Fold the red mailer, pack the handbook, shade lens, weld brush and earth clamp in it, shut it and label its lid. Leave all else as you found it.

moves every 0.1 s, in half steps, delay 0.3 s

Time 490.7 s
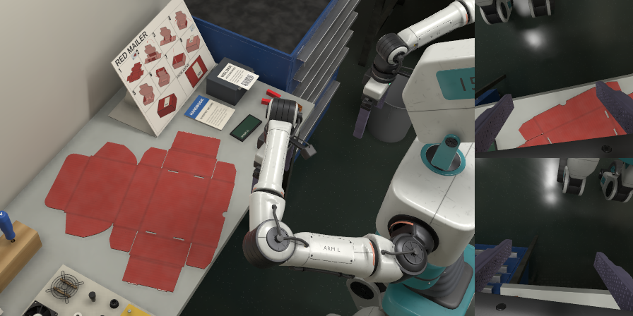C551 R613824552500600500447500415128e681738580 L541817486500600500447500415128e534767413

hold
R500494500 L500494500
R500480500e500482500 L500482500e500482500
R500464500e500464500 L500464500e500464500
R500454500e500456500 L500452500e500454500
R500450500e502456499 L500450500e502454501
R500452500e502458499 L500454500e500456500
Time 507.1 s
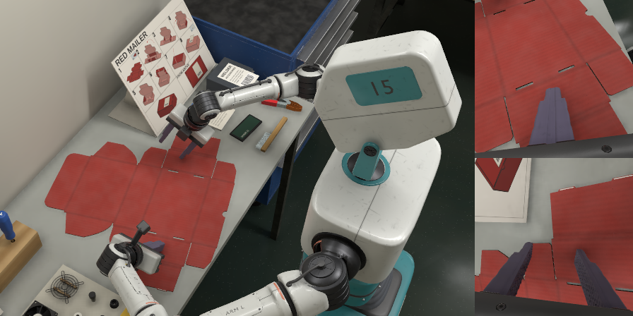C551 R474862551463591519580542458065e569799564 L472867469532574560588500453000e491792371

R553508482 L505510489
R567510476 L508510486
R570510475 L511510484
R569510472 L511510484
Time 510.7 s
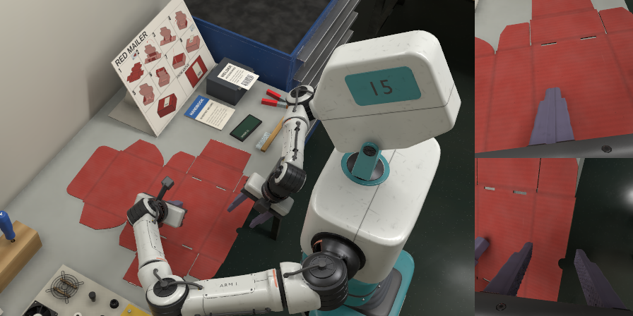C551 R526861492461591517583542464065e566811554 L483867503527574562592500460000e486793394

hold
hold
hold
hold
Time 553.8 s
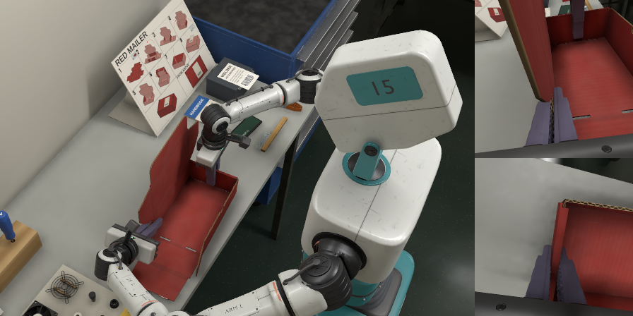C551 R505865524500600500461500408009e569802562 L469862486534550580592500461002e492803379

hold
R501516498498500499490
R501504498 L500508500498500499533
R499500498
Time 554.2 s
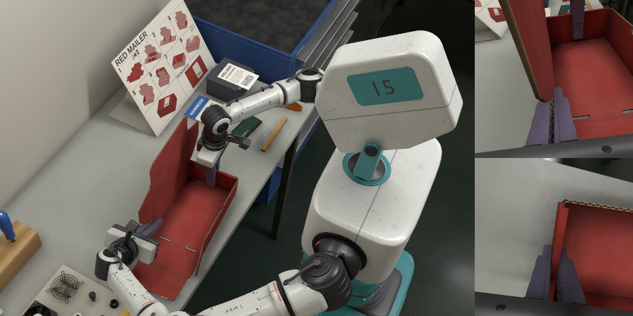C551 R505865524499600501461500408009e569801563 L469862486533550580592500461002e492803379

L500508500500500500500
R499500498
hold
L498498499
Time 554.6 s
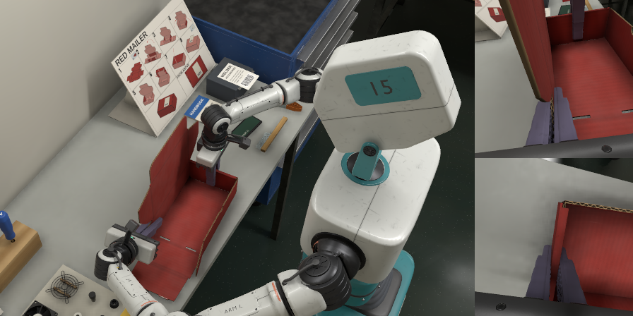C551 R505865524499600501461500408009e569802563 L469862486534550580592500461002e492803379

L496500493
L484500462
L471502429501500498500
L465502413502500499500
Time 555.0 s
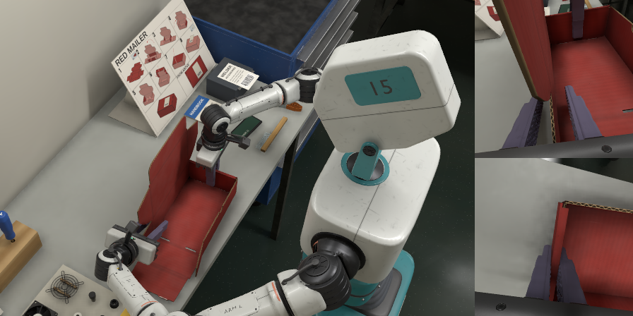C551 R505865523499600500461500408009e569802563 L469863486534550580592500461035e492803379

L470502416
L505502441
L543504467e519490449
L561502484e519486449
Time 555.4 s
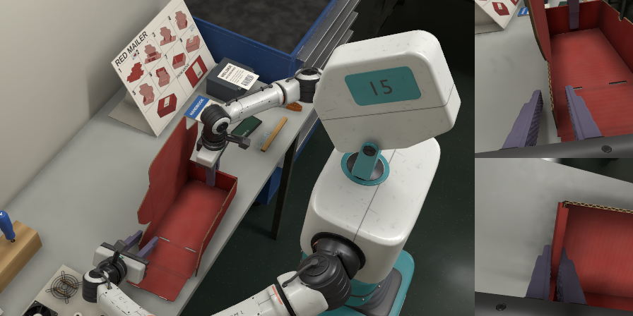C551 R505865523499600500461500408009e569802563 L463863471534549580592500461035e494803373

L566502496e519488458
L564502515e514494475
L556502531e507502492
L545500544e495504509
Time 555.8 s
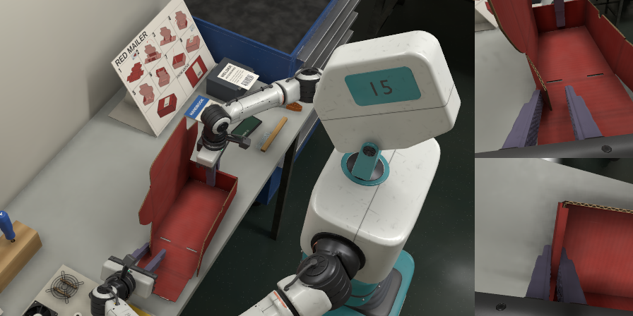C551 R505865523499600500462500407009e569802563 L471863464533549581592500462036e498801363

L532498555
L513498562
L498500564
L479500558
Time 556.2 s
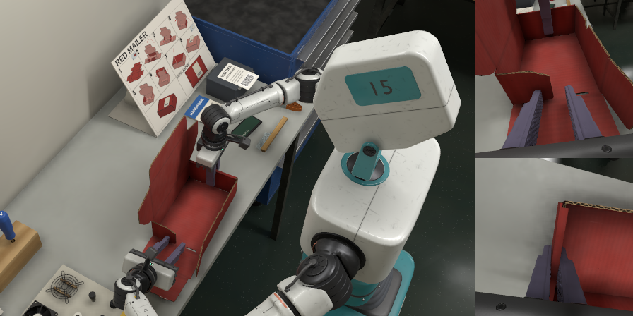C551 R505865524499600500461500408009e569802563 L483864472534549580592500461035e499800360

L467500551
L476498531
L491500504500500500465
L483498460498498501500
